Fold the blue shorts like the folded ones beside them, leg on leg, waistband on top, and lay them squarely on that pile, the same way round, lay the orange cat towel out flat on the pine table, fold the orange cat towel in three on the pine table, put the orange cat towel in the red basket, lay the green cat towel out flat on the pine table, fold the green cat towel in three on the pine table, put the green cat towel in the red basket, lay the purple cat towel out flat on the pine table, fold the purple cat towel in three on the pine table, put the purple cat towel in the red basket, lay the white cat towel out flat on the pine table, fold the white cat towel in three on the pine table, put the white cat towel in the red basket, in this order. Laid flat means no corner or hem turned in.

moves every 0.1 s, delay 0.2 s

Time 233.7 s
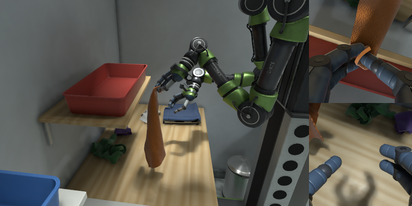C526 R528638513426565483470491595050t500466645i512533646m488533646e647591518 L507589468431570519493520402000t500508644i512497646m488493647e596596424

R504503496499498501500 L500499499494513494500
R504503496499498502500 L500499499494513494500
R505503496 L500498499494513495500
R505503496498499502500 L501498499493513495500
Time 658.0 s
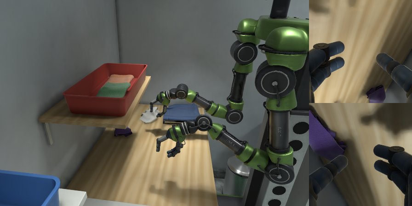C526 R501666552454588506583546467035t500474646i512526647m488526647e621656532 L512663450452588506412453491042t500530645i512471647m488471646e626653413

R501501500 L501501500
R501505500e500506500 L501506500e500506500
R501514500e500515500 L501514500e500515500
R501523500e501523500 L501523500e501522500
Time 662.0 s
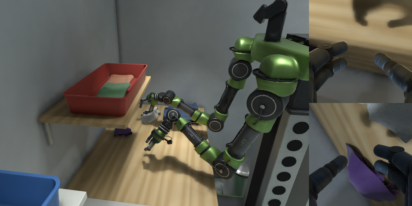C526 R479677589440577522563562453035t500474646i512526647m488526647e599676540 L490684491446579531475520405035t500527646i512475647m488475647e584675440

L489501529517485493500
R500499501501502501500 L489500528517486492500
L488500528516486491500
L488500528516487491500
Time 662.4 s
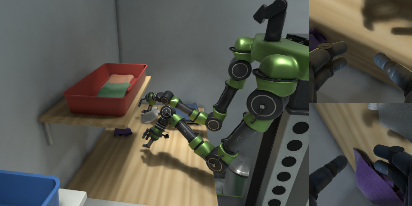C526 R476677593439575525560564453035t500474646i512526647m488526647e597675541 L486685501445575536494540408035t500527646i512475647m488475647e578671446

L488501529517487490500
L488501529517487490500
L488501528517487489500
L488501528516487489500
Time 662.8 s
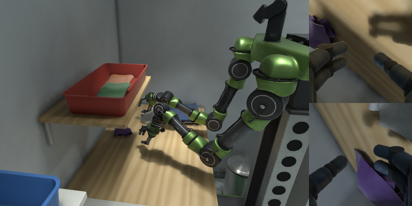C526 R476677593439575526559565452035t500474646i512526647m488526647e597675541 L482685511447574542514556419035t500527646i512475647m488475647e571667452

L488501528516487490500
L489501526515488491500
L490501523514490492500
L492500518511492493500
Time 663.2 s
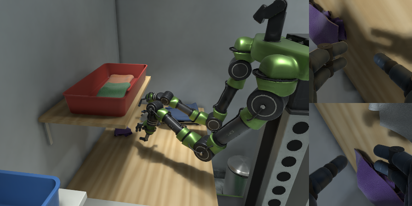C526 R476677593439575526559565452035t500474646i512526647m488526647e597675541 L477686523449571548536569437035t500527646i512475647m488475647e563661457

L494499513509494495500
L497500507
hold
hold
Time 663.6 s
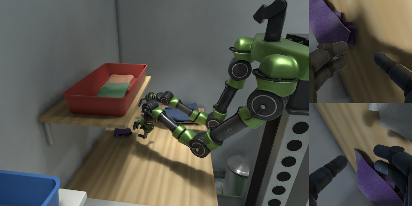C526 R476677593439575526559565452035t500474646i512526647m488526647e597675541 L474686529449569552546572449035t500527646i512475647m488475647e560659458

hold
hold
L501499499
R500499499
L501499498
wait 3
R500498499498502502500 L500499500
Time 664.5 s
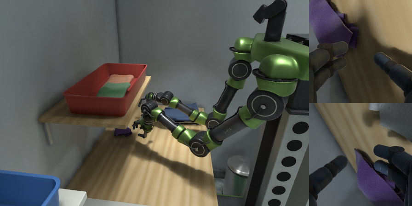C526 R476677593439575526559565452035t500474646i512526647m488526647e597675541 L474687530449568553547573451035t500527646i512475647m488475647e560659458

R500498499495506503500 L499500501
R499498499490510505500 L497501502
R498498500487513506500 L496502503501499500500
R497498500484515506500 L496502504
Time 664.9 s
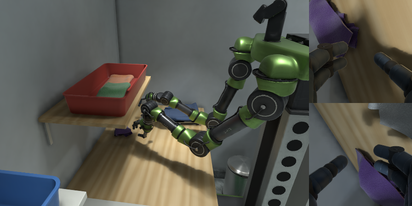C526 R476677593438574526556564448035t500474646i512526647m488526647e597675541 L473687530449568553547573451035t500527646i512475647m488475647e559659458

R497498500484516506500 L496502504501499501500
R497497500484516507500 L496501504
R497498500484516507500 L496501504
R497498500484516507500 L496501504501499501500
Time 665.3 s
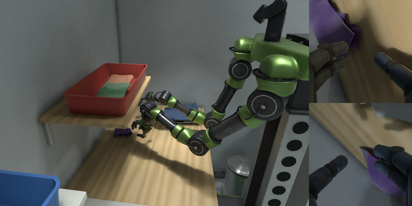C526 R475677593437574523541556428035t500474646i512526647m488526647e595675541 L471688532449568553548574452035t500527646i512475647m488475647e558658459

R497498500484516506500 L496501504
R497499500484516506500 L497502503
R497499499484515506500 L497502503
R496499500484515506500 L497502503501499501500
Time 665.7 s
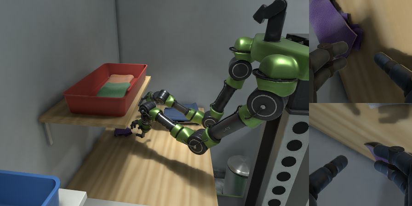C526 R473677593435574520522543412035t500474646i512526647m488526647e591674542 L470688533447567553547574453035t500527646i512475647m488475647e558657460

R496498500483515506500 L496501503
R496499500483516506500 L496502503
R496499499483516506500 L496501504
R496500499483515505500 L496501504501499501500
